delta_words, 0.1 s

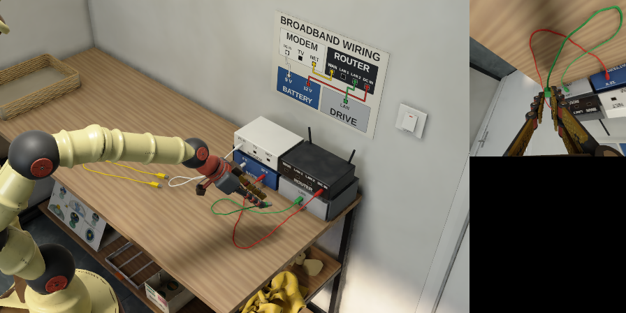R 75 1125 1203, 65 75 15, -24 1 97, 14. Camera 1277, 0 62 78, 100 0 0

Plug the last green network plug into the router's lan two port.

R right 29 away 9 ccw 9 close 14
